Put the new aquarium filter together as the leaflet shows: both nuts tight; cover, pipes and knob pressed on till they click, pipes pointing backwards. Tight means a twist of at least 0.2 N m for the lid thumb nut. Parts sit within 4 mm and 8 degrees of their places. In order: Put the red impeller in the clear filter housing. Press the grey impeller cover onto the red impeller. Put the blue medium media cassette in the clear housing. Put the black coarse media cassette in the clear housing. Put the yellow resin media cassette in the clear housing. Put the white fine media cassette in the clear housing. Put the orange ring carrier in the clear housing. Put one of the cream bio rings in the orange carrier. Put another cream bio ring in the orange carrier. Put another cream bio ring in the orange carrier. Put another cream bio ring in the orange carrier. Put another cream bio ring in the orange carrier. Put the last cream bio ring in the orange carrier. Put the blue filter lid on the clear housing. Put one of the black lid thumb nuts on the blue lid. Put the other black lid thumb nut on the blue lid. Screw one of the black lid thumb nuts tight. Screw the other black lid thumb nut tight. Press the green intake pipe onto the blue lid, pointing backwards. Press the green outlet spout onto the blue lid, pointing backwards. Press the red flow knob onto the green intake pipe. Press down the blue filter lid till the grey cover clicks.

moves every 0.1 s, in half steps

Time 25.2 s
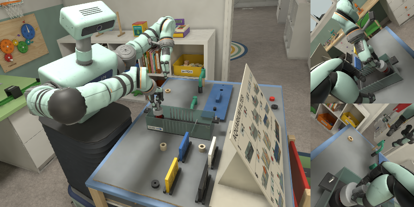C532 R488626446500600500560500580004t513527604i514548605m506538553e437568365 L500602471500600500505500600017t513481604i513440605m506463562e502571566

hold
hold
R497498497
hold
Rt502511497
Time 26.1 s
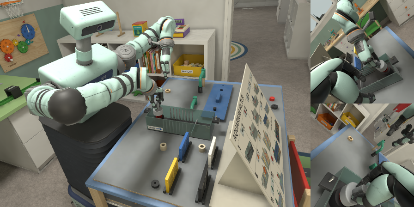C532 R488626445500600500560500580004t513527604i514548605m506538553e437569365 L500603471500600500505500600017t513481604i513440605m506463562e502571566

R497506503
R499508502
R497508500
R497508500
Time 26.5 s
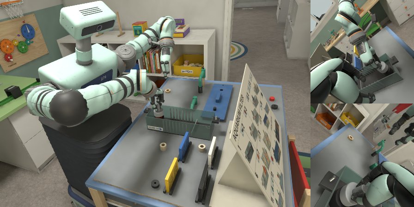C532 R488629446502600500560499580004t513527604i514548605m506538553e437570365 L500603471500600500505500600017t513481604i513440605m506463562e502571566

R497508500
R497508500
R497508500
hold
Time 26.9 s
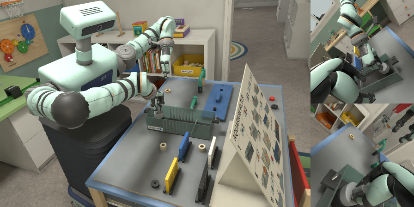C532 R488631446502600500560499580004t513527604i514548605m506538553e438572365 L500603471500600500505500600017t513481604i513440605m506463562e502571566

hold
R496504499
R497512500
R498514499
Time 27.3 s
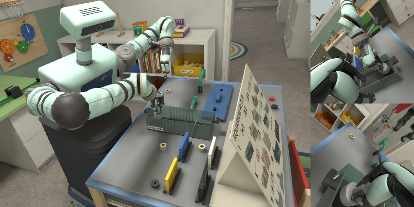C532 R488632446502600500560498580004t513527604i514548605m506538553e438572365 L499602471500600500505500600017t513481604i513440605m506463562e502571566

R498516499
R498516499
R498514499
R498508499
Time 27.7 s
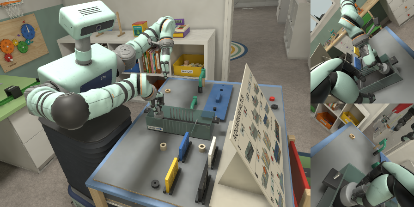C532 R488632446502600501560498580004t513527604i514548605m506538553e438572365 L499603471500600500505500600017t513481604i513440605m506463562e503571566

R498502499
R498500499
hold
L497496500
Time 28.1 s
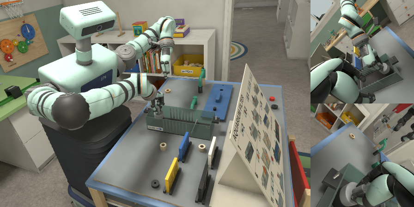C532 R488632446502600500560499580004t513527604i514548605m506538553e438572365 L500603471500600500505500600017t513481604i513440605m506463562e503571566

hold
Rt500508498i501492497 L501496498
Rt500503499i500497499 L518486497
Rt500499500i500501500 L541478495
R498498499t500499500i500501500 L569482492
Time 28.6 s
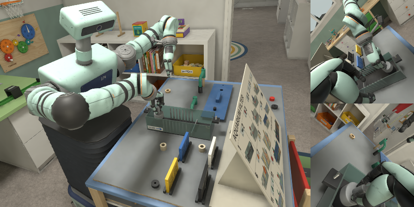C532 R488632446502600500560499580005t513526604i514549605m506538553e438572365 L503601470500600500505500600017t513481604i513440605m506463562e504572564

R498496499t500498500i500502500 L594488490500498500500
Rt500498500i500502500 L603496489
R497492500t500496500i500504500 L597504487
R494472501i499505500m500500501 L573512491
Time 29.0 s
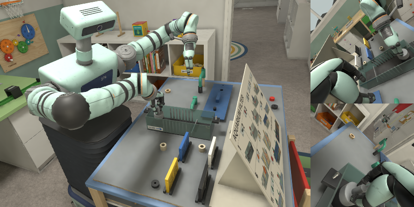C532 R489631446502600500560499580009t513523604i514552605m506538553e438572365 L526600468499600500505500600017t513481604i513440605m506463562e511578558

R498452496500504500500t500499500i499505500m500500502 L545518496
R510454472500524500500m500498506 L520510498
R521470447500544500500m500500505
R522492445500542500500m500499506
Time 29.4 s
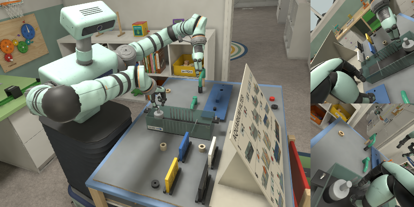C532 R491623440502600500573499568012t513522604i513557605m506537557e433565363 L533602467499600500504500600017t513481604i513440605m506463562e513580556

R516506459500532500500m500500504
R508506478500518500500m500499503
Rm500500502
R498498499
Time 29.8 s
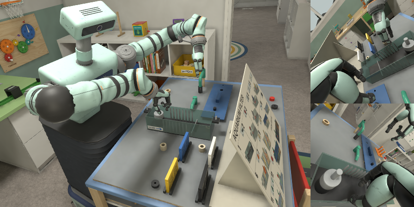C532 R494624434501600500583499556012t513522604i513557605m506536561e431564362 L533603467500600500504500600017t513481604i513440605m506463562e513580556

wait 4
L496496499
hold
hold
hold
Rt500496501i500505501m499500504
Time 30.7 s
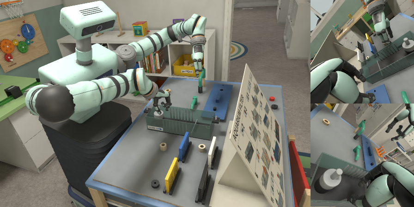C532 R494624434501600500583499556012t513522604i513557605m506536562e431564362 L533602467500600500504500600017t513481604i513440605m506463562e513580556

Rt499487502i500515502m499504519
Rt500476501i502524501m498522537
Rt500472498i505526498m498545538
Rt501479497i505518497m499544525
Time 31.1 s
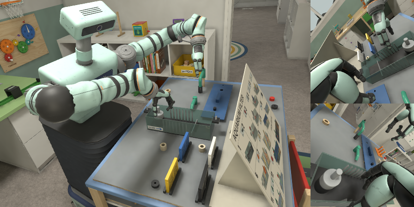C532 R494624434501600500583499556064t513498605i516583606m503565603e431564362 L533602467500600500504500600017t513481604i513440605m506463562e513580556

Ri506509497m502535507
Rt500495499
Rm502508499
hold
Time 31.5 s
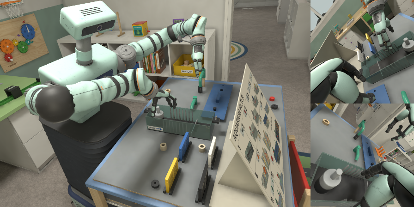C532 R494624434501600500583499556081t513490603i520586605m505589605e431564362 L533602467500600500504500600017t513481604i513440605m506463562e513580556

hold
R504486483500514500500t500503501i500499500m500497500
R515478463500532500500t500508501i500493500m500491500e486476501
R523480444500548500500t500511501i500491500m500488500 L496496499
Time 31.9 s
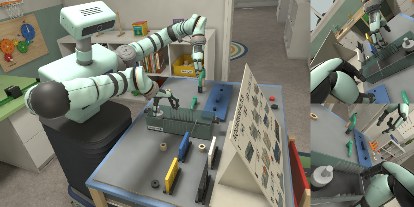C532 R497622428501600500591499542075t513495605i520580607m505584605e430562362 L533602467500600500504500600017t513481604i513440605m506463562e513580556

R532486428500558500500t500512500i500493499m500488500
R535490420500564500500t500511500i500493499m500488500
R535496417500566500500t500512500i500491500m500488500
R535500420500566500500t500513500i500489500m500488500
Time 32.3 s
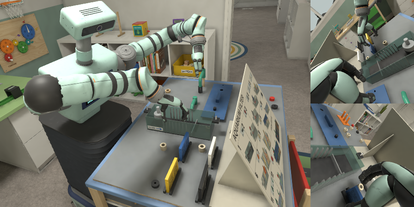C532 R505621411500600501600500494048t513509605i520570606m505569605e427558363 L533602467500600500504500600017t513481604i513440605m506463562e513580556

R533504426500562500500t500512500i500489500m500488500
R524510440497548500500t500511500i500488500m500489500
R516514459497534500500t500508500i500494500m500495500
R507508480498518499500t500503500i500495500m500496500
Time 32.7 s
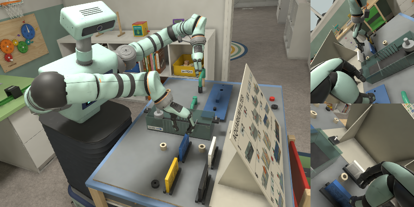C532 R510624399500600500593500463025t513521605i520558606m505558605e430557365 L533602467500600500504500600017t513481604i513440605m506463562e513580556

R499500494t500499500
Rt500504499i500495499m500496499
R497498500t500502500i500499500m500499500
R497502500
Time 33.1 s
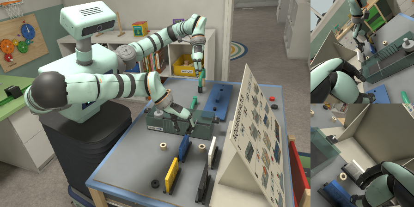C532 R510624399500600500592500462020t513523604i520555605m505555605e430557365 L533602467500600500504500600017t513481604i513440605m506463562e513580556

R498526499
R500548500
R500550500e518526500
R497538500
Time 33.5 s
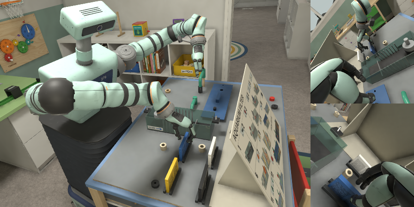C532 R511634399500600500592500462021t513522605i520556606m505556605e433561365 L533602467500600500504500600017t513481604i513440605m506463562e513580556

R494518501
hold
R497498500
hold
Rt500503500i500496500m500497500
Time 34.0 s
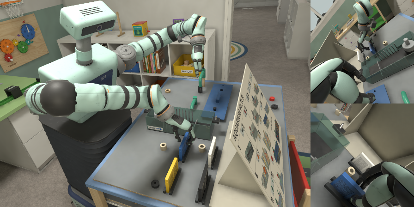C532 R511635399500600500592500462021t513522605i520556606m505556605e434563365 L533602467500600500504500600017t513481604i513440605m506463562e513580556

Rt500505500i500494500m500495500
Rt500505500i500494500m500494500
Rt500505500i500493500m500494500
Rt500505500i500493500m500494500
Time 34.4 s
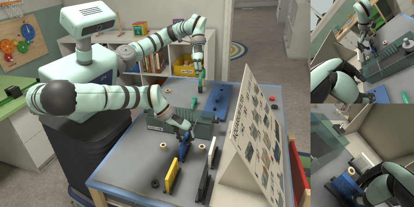C532 R511635399500600500592500462011t513527605i520550606m505551606e434563365 L533602467500600500504500600017t513481604i513440605m506463562e513580556

Rt500505500i500493500m500494500
Rt500502499i500497499m500499499
Rt501508497i499496498m500498498
Rt501514495i498494497m499496497
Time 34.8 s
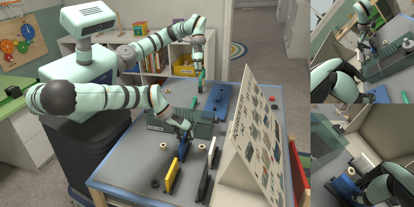C532 R511635399500600500592500462007t513527605i520546606m505547605e434562365 L533602467500600500504500600017t513481604i513440605m506463562e513580556

Rt502517494i498494496m499495497
hold
R496494499
R498488499t501514495i498492497m500495498
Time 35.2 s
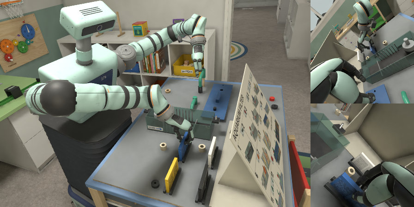C532 R511635399500600500592500462005t513529604i520547606m505547605e434562365 L533602467500600500504500600017t513481604i513440605m506463562e513580556

R497470500
R496448502
R497420510
R494400523503500500500
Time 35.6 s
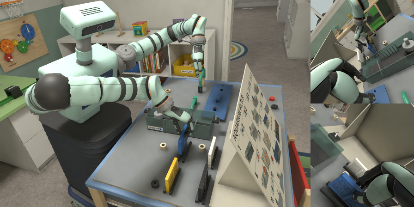C532 R511625400500600500592500462005t512529604i520547606m505547605e431557366 L533602467500600500504500600017t513481604i513440605m506463562e513580556

R489406548504500498500
R487424572504500498500
R484452591507500498500
R481478604508500496500e525472552
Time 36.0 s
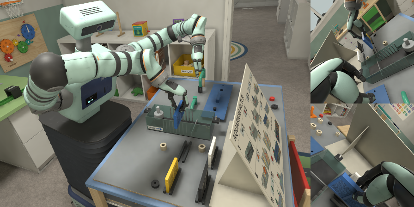C532 R508609415502600504592500462005t512529604i520547606m505547605e431547373 L533602467500600500504500600017t513481604i513440605m506463562e513580556

R481500604508500496500e531478557
R482514597508500496500
R485526568
R489532538504498498500
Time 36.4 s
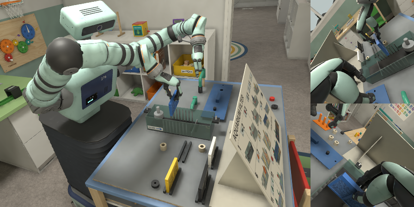C532 R505611434504600508592499462005t512529604i520547606m505547605e437543385 L533602467500600500504500600017t513481604i513440605m506463562e513580556

R494520516
hold
hold
L497496500
